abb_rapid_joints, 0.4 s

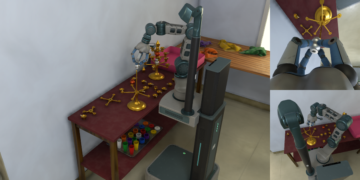R joints 55 -93 -17 110 -1 67 -75, 418 70 380, 26 21 -94, -40 91 9, 26, tips 0 -22 157, 22 0 157, 0 23 157, -25 0 157. Torso joints 594. Base. Camera -709 1617 1273, 51 -69 -51, -80 -60 0
MoveAbsJ [55.0,-92.6,-16.7,110.0,-0.8,67.2,-74.7], vmax, fine, tool0;
g_MoveTo 26.2;
Set_thumb [0.0,-22.0,157.3];
Set_index [22.4,0.0,156.6];
Set_middle [0.0,23.2,157.2];
Set_ring [-24.6,0.0,157.5];
Set_torso [594.0];
Set_base [0.0,0.0,0.0];

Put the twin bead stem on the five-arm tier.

MoveAbsJ [53.3,-94.3,-17.0,110.8,0.1,66.0,-74.1], vmax, fine, tool0;
g_MoveTo 11.6;
Set_thumb [0.0,-10.2,152.1];
Set_index [7.3,0.5,149.6];
Set_middle [-3.0,4.2,147.8];
Set_ring [-5.5,0.0,148.6];
